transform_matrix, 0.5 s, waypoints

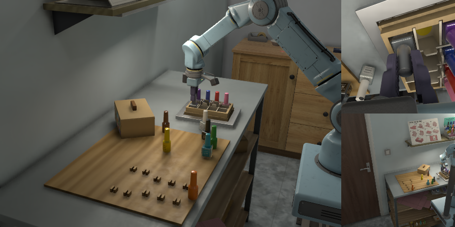R 615 -194 84, 0 0 -100, -4 -100 0, 16. Base. Camera 186 1133 634, 34 -85 -41, -93 -37 2
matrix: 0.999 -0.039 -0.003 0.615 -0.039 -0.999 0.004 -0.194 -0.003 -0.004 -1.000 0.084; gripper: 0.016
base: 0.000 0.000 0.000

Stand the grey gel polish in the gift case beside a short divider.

matrix: 0.999 -0.040 -0.002 0.615 -0.040 -0.999 0.004 -0.194 -0.002 -0.004 -1.000 0.079; gripper: 0.026
